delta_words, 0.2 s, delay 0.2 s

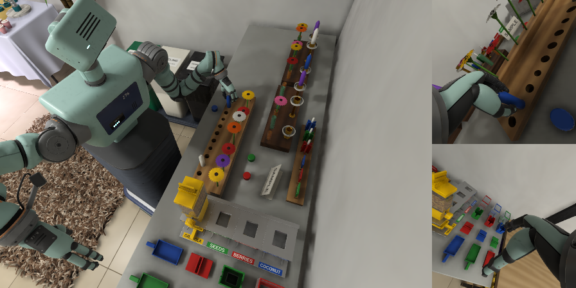R -326 506 80, 1 100 6, 83 2 -56, 81, tips 13 -10 103, 18 89 104, 3 90 105. L 3 820 790, 0 100 0, -76 0 65, 27, tips 13 -19 105, 18 -59 105, 3 -59 106. Base. Camera 898, -6 84 54, 100 7 0

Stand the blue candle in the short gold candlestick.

R right 0 tipaway 0t500500500i500500500 L down 23 near 1 tipaway 0 close 26t500493500i500508499m500507499 B500500500
